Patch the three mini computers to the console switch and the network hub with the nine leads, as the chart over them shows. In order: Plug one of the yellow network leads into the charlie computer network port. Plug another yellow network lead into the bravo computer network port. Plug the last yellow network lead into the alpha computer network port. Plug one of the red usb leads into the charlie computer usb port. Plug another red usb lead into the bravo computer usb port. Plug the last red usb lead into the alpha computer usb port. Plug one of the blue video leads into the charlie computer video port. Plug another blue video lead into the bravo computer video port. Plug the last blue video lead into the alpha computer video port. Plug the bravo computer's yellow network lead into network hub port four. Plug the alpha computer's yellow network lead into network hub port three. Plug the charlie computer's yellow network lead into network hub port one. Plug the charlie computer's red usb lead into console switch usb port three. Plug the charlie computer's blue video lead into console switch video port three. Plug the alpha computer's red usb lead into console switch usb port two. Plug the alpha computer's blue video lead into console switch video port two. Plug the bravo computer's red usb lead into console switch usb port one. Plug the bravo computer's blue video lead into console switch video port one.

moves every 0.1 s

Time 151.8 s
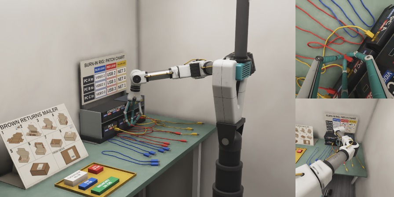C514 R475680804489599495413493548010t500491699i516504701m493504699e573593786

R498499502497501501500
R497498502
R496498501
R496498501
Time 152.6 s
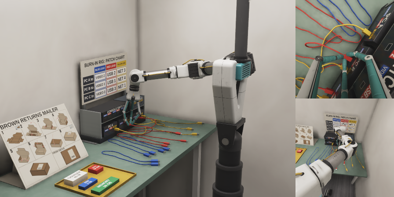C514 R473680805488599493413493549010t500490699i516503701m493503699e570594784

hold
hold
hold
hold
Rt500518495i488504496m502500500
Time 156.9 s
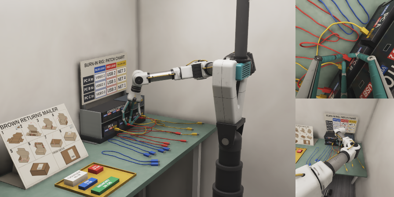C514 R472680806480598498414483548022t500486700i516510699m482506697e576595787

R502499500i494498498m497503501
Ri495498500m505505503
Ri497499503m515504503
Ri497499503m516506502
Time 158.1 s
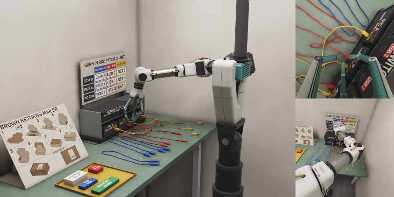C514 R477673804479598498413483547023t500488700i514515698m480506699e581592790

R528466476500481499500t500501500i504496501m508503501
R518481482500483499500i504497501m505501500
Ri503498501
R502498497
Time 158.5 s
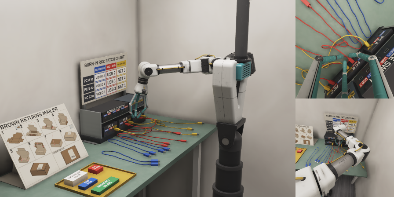C514 R483667798481598495407483531020t500489700i519511700m486508699e588588793

Ri501500500
hold
R499500500500503500500
R492504506500510500500
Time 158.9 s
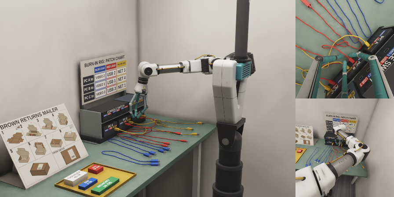C514 R483667798481598495407483533020t500489700i519511699m486508699e588588793

R491504506500511500500
R504495493500494500500
R519485477501473499500
R528482467502455498500
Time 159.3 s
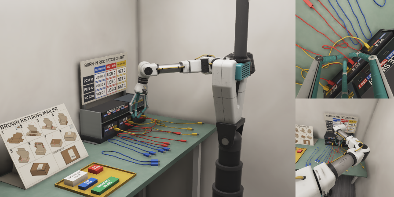C514 R484665796482598493404484522020t500489700i519511699m486508699e589588793

R527486465502448498500e512492504
R523493465502446498500e507492503
R522496466502447498500
R522497465503447498500
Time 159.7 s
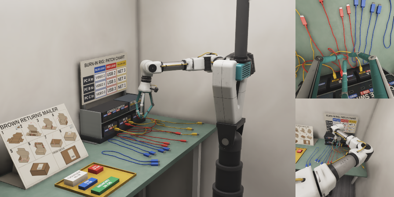C514 R493663784490599487409486460020t500489700i519511699m486508699e592586794

R522497464503447498500
R521498464503447499500
R521499463502447500500
R522500463502447500500e500498500
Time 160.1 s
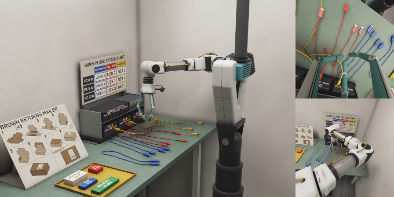C514 R501663772499599488450489414020t500489700i519511699m486508699e593586794

R522500463503447501500
R522500464503447501500
R522501463502447501500
R522502464502447501500
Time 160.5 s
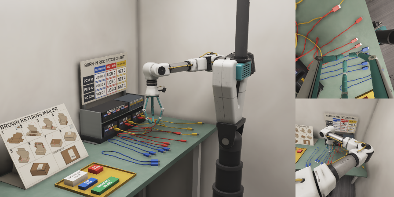C514 R509663760504600492511492401020t500489700i519511699m486508699e593585794

R522504463501447502500e501501500
R522506464501447502500e504502501
R522508464500447503500e503502500
R522513465500447503500
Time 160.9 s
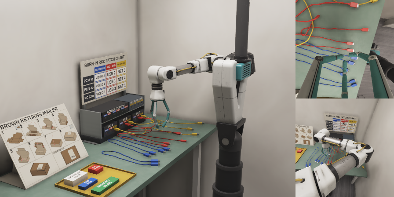C514 R516666748505600497568494427020t500489700i519511699m486508699e593586794

R520520467500450502500
R517527473500459502500
R512530480499471501500
R507527488499483501500
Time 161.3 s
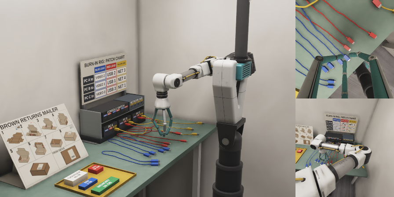C514 R522675740504600498594496465020t500489700i519511699m486508699e593590793

R504519494
R501510497
hold
hold
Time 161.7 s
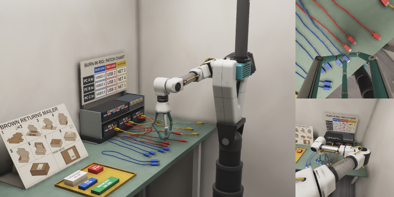C514 R522679739504600498595496469020t500489700i519511699m486508699e593593793

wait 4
R500499498
hold
hold
hold
R499501503
R498503508
R497508514
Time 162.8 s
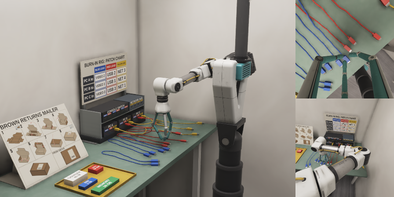C514 R522680740504600498595496469020t500489700i519511699m486508699e593593793

R496513516
R497519514
R497521510
R499521506
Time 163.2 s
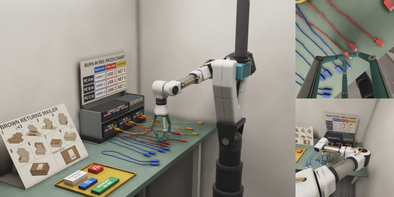C514 R521686745504600498595496469020t500489700i519511699m486508699e595595793

R499518502
R500513500
R500507499
R500503499
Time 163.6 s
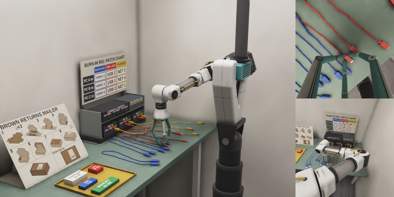C514 R520691746504600498595496469020t500489700i519511699m486508699e595597792

hold
hold
hold
Rt500502500i490494500m508496500
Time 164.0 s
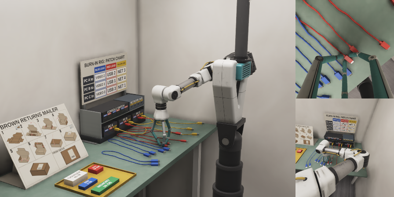C514 R520691746504600498595496469019t500489700i519511699m487507699e595597792

hold
Rt500502500
Ri488493498m509496499
R500500498i483490496m513495498
Ri481489495m517494496
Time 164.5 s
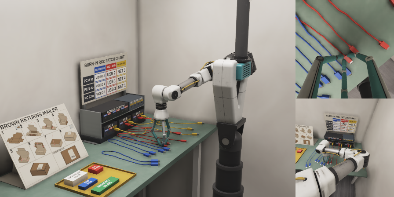C514 R520691746504600498595496469012t500490700i514507702m491503702e595597792

Rt500503499i478489492m520494493
Rt500505498i476489491m522495491
Rt500507497i475491490m522498491
hold
hold
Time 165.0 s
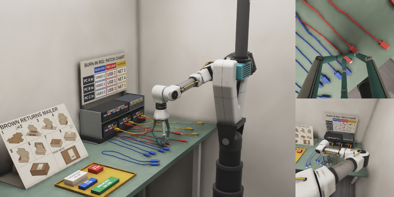C514 R520691746504600498595496469010t500490699i514507701m491503701e595597792

Rt500502500i492498496m506501497
Ri488497495m509502496
R501499499t500503500i485496493m512502494
R501494499t500504500i480494492m516501494
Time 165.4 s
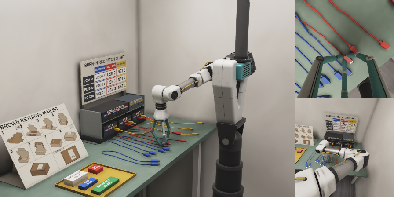C514 R520691746504600498595496469011t500491700i514508700m490504700e595597792

R500488499i476492491m519499494
R497476499500502500500i477492492m523498494
R495465500500505499500e498482504
R490458502500516499500e497480504
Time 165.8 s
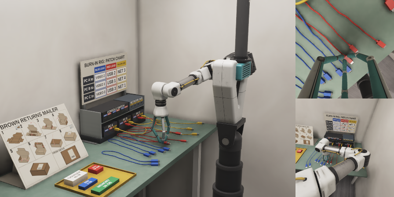C514 R520685746504600498594496467010t500492700i514508700m491505700e595595793

R487458503500528499500e495481503
R483463504499538499500
R481470505499543499500
R479476506499545499500
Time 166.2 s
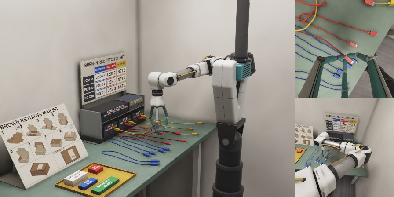C514 R514672748503600495575494434010t500492700i514508700m491505701e592589793

R477480506499545499500
R476484507498545499500
R475487507498544499500
R474491507498544500500e489498497
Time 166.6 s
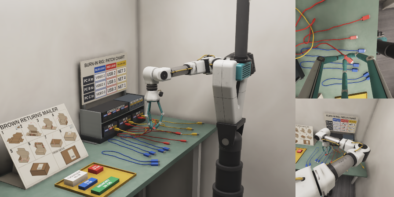C514 R506667751501600492530492405010t500492700i514508700m491505701e589589793

R473494507499544500500
R472496507499544501500
R472497507499544501500
R473499508499544501500
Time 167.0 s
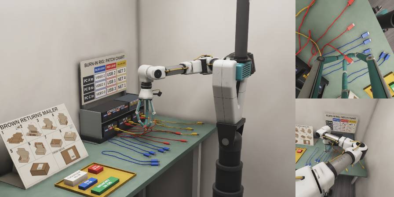C514 R496665753497600491479490403010t500492700i514508700m491505701e584589791

R473501508499544502500
R474503508499544502500
R474504508499544502500e487506494
R474506508500545502500e485506493
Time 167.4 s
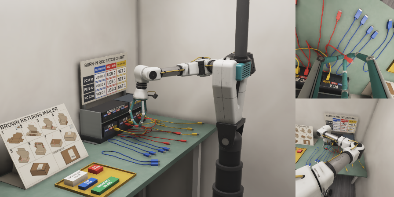C514 R486666757491599493433488427010t500492700i514508700m491505701e580591789

R474508507500545502500e484507492
R475509507500544502500
R475510507500544502500
R475512508500545503500
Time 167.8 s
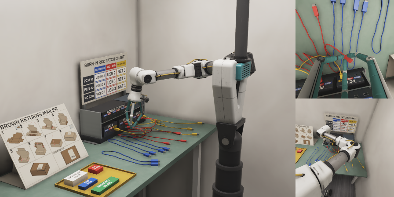C514 R477670760487599498405487471010t500492700i514508700m491505701e575594786

R474514509500545503500
R471518511501541502500
R469520514501534502500e473510482
R468519515501523501500e473507481
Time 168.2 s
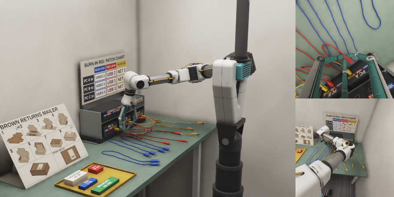C514 R467676765486599505403485519010t500492700i514508700m491505701e567599781

R471516515
R478510511
R486506508
R493502503
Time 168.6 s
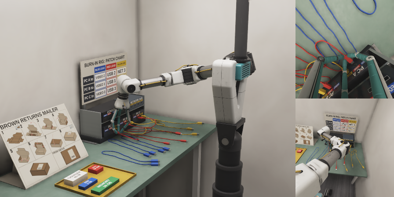C514 R458681770486599507405485529010t500492700i514508700m491505701e560600776

hold
hold
hold
R499498499501503498500
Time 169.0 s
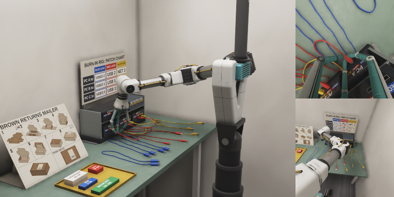C514 R458681770486599507405484529010t500492700i514508700m491505701e559600775

R497498500501505496500
R496497499502506495500
R497497499502506495500
hold
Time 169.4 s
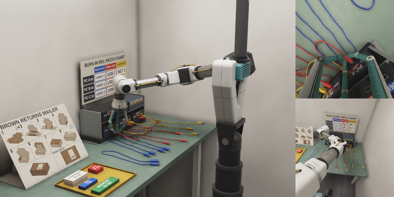C514 R457681770492599510407489535010t500492700i514508700m491505701e555599772

R500498499
hold
hold
hold
R501499499499500499500
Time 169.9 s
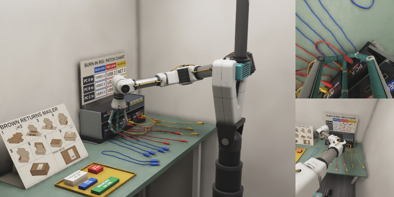C514 R457681770493599510407490536010t500492700i514508700m491505701e554599771

R501499500499501499500
R501499500499501499500
hold
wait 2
R500498499
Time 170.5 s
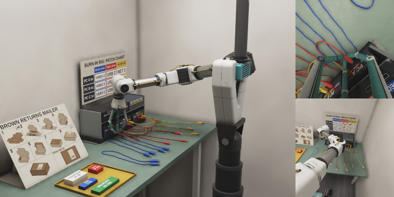C514 R457681771494599509407491537010t500492700i514508700m491505701e553599771

R500498500
R499498500
R498498501
R497498501
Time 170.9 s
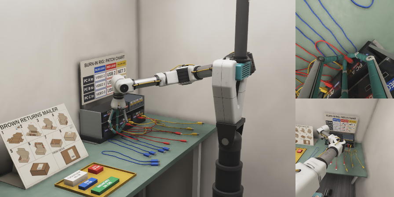C514 R456681771494599509407491537010t500492700i514508700m491505701e553599771

R496498501
R496498501
R496497500500500500500
R497496500
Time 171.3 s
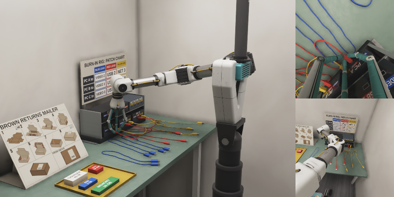C514 R455680772494599509407491537010t500491701i515507700m491504701e551599769

hold
Rt500501498i491497499m506498498
R499497500t500502497i486496499m508498497
Rt500503496i482495497m511498496
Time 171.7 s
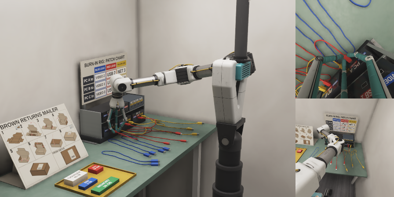C514 R455680772494599509407491537011t500489699i515506702m491502700e551598769

Rt500505496i477495494m515499494
Rt500507497i474495491m518500493
Rt500509499i474497491m521501493
hold
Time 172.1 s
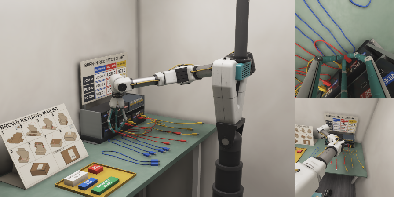C514 R455680772494599509407491537010t500491699i513507702m491503700e551598769

R501499500
R504500498t500501501i495497496m505500499
R508501496i494496495m509500499
R510501494i492496495m512500498
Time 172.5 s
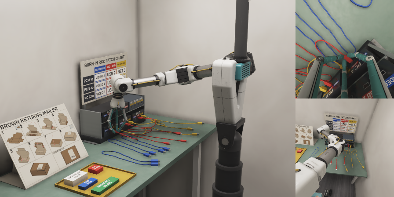C514 R456680771494599509407491537011t500491700i515507700m491504701e552599770

R510501493i487494493m516499496
Ri481493492m518498494
Rt500502499i476493492m520497492
hold
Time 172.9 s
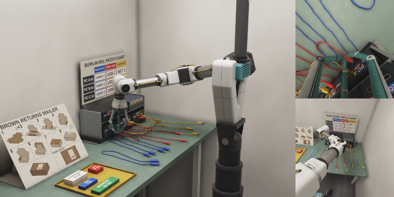C514 R458681770494599509407491537010t500491700i515506699m492504701e554600772

hold
R499498499500502498500
R497498499500504497500t500501499i490499500m504498498
R495498499501506496500t500502499i485499499m507498496
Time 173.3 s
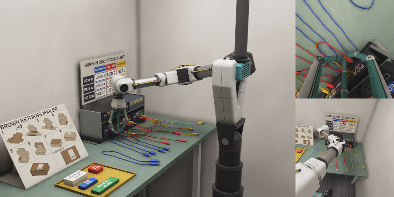C514 R458681770497600509408493539011t500491700i515507701m491503701e553599770

R495499500501506496500i481499498m509497495
R495499500t500503499i477497495m514498494
R496498501i476493491m518498493
R496498502501501500500i479491491m524499493
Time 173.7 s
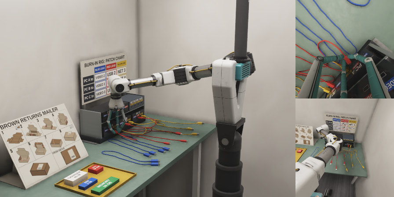C514 R456681771500600509410496543011t500491699i510511702m489502700e548599766

R497497502
R497497501
R498496500500500500500
R498496500t500501500i497494496m507503499
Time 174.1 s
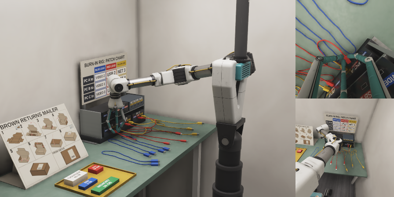C514 R455680772500600510410496544011t500490699i512509702m490501700e547598766

Rt500502500i497492495m511505499
Rt500503500i497490495m515507498
Rt500505499i492489494m520508496
Rt500507499i488489494m523508494
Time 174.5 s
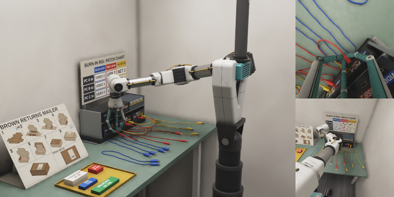C514 R455680772500600510410496544011t500490700i515505699m490502701e547598765

R499498498t500509498i483490494m525507492
R502499495
R506500493
R509500492
